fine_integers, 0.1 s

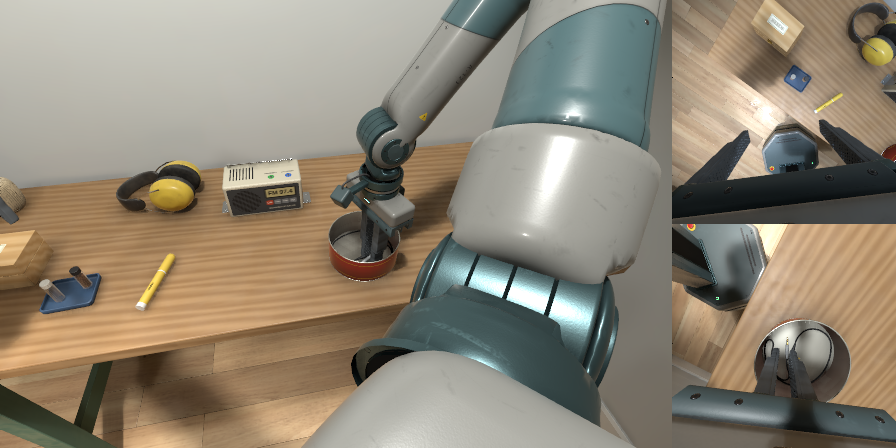R 286 -468 25, 0 0 -100, 92 -39 0, 18. L 602 -23 259, 0 0 -100, 0 -100 0, 128. Camera 101 -70 536, 40 -59 -70, -83 -56 0
28570,-46821,2468,-26146,-17355,-28,1808,60237,-2335,25939,-31392,-18,37,12800

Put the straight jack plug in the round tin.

28664,-47015,5417,-26153,-17375,-39,1810,60216,-2354,25956,-31404,-16,19,12800
